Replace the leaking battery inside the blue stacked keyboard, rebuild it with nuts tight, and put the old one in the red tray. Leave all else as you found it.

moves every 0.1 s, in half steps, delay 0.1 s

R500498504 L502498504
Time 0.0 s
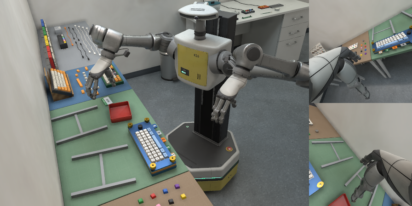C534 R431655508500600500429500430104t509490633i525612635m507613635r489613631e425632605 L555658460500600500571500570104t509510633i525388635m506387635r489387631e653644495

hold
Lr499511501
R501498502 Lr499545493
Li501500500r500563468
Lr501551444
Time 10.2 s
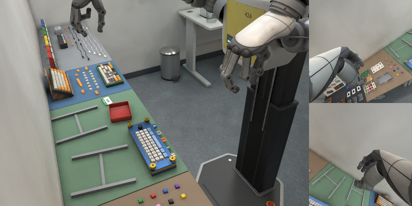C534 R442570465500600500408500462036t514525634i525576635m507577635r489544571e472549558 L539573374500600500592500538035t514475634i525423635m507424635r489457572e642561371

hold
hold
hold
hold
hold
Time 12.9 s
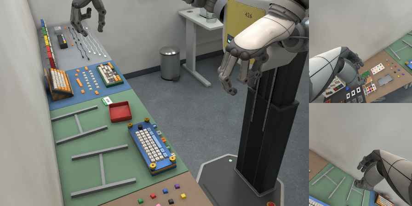C534 R442570465500600500408500462036t514525634i525576635m507577635r489544571e473549557 L538575373497600501592502539035t514475634i525423635m507424635r489457572e642563370

L459540490509496521500e492550488
L449548492511498526500e490564487
L439554501512500529500e482578486
L428562512514502534500e475590487
L419566529517504537500e467602491
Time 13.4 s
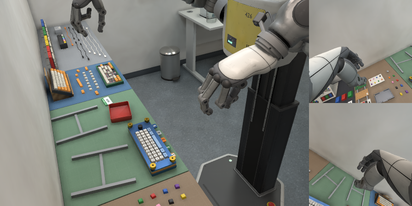C534 R442570465500600500408500462036t514525634i525576635m507577635r489544571e473549557 L524587371477597510590516541035t514475634i525423635m507424635r489457572e640577367

L410568551518510540500e461614495
L406566580521516543500e447622502
L403556605520524547500e438624509
L400534595504528549500e431598510
L398518575482532549500e426562506
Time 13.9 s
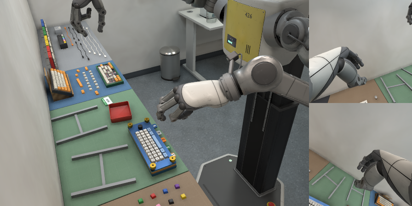C534 R442570465500600500408500462036t514525634i525576635m507577635r489544571e473549557 L498602389448580530584542534035t514475634i525423635m507424635r489457572e629604366

L398514570465534548500e419540503
L405520589456540549500e413532505
L420530616452548547500e410526508
L437544643449556546500e407518509
L460562665447564545500
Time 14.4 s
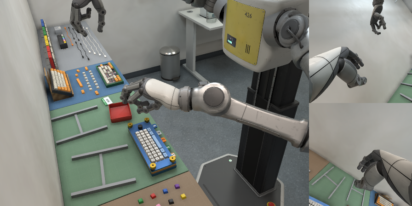C534 R442570465500600500408500462036t514525634i525576635m507577635r489544571e473549557 L474608411429565528564576486035t514475634i525423635m507424635r489457572e609614367

L487582683443572544500e403504514
L517602689440580540500e403494516
L552628684438590535500e402484518
L572646668440596531500
L557658647436598534500
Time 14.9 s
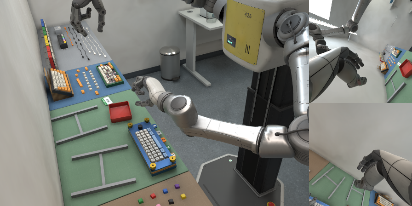C534 R442570465500600500408500462036t514525634i525576635m507577635r489544571e473549557 L476633457432557545503564423035t514475634i525423635m507424635r489457572e586615371

L540660623430604543500
L538652591427610550500e337454576
L545634553426616554500
L548614509427620552500
L540596467428618544500
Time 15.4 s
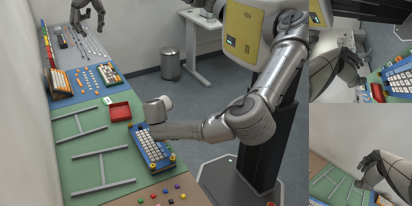C534 R441570466500600500408500462036t514525634i525576635m507577635r489544571e473549557 L489671481457566561417498444035t514475634i525423635m507424635r489457572e552608385

L523578429430612534500
L503556404431604521500
L486532388433592511500
L472508385437580506500
L463488390441568502500
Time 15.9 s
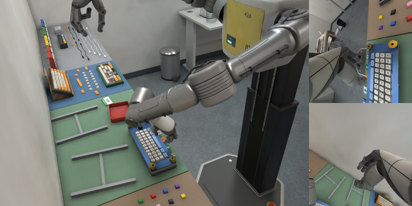C534 R442570466500600500408500462036t514525634i525576635m507577635r489544571e473549557 L492688459489591541413471540035t514475634i525423635m507424635r489456572e531590403

L461474402446556499500
L463468416453544498500
L469466433462532497500
L477470451472522499500
L487480473483512499500
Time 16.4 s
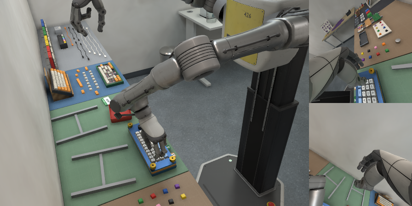C534 R442570466500600500408500462036t514525634i525576635m507577635r489544571e473549557 L484683436500600505438496578035t514475634i525423635m507424635r489457572e522578416

L494490489
hold
L503498499
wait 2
R504498500
R507502494496502498500
R512506487492502494500
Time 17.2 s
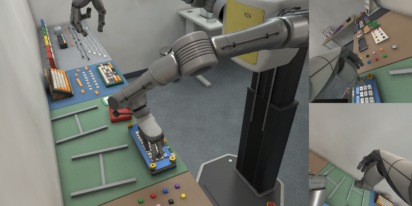C534 R442570466500600500408500462036t514525634i525576635m507577635r489544571e473549557 L482681433500600500441500580035t514475634i525423635m507424635r489457572e521576418

R517510481486504492500e498508499
R521512474481506488500e498506499
R526514468476510484500e498508499
R533518462471512477500e496514500
R537520457466514473500e495516502
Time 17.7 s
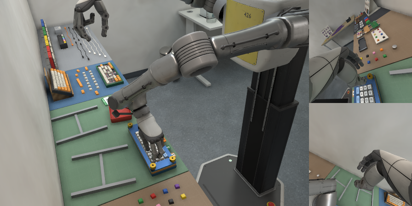C534 R446573459509599487406504466036t514525634i525576635m507577635r489544571e473550558 L482681433500600500441500580035t514475634i525423635m507424635r489457572e521576418

R543518453464518468500e495518502
R548516451460522460500e495520502
R552516448459526453500e495522502
R554514449458530444500e494524504
R555508451458534435500e493524506
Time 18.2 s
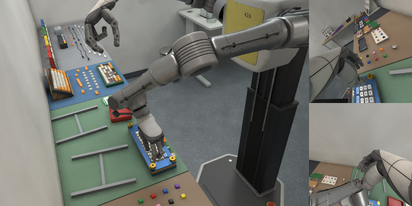C534 R457578446532582453405525479036t514525634i525576635m507577635r489544571e472553559 L482681433500600500441500580035t514475634i525423635m507424635r489457572e521576418

R554504453457538426500e493526506
R551502456458542418500e493528506
R543500459462546409500e493532506
R532496465466552399500e493532506
R518498471469554392500e493536512
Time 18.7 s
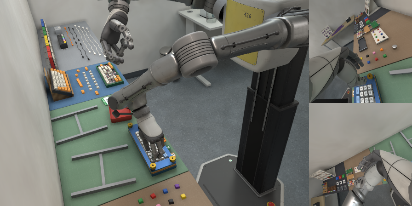C534 R470577432546530417435575491036t514525634i525576635m507577635r489544571e470558561 L482681433500600500441500580035t514475634i525423635m507424635r489457572e521576418

R505502478472558385500e494534510
R489508485477560378500e494532508
R475518492481562373500e494536508
R464532498482564369500e494540508
R456548506484566366500e495540513
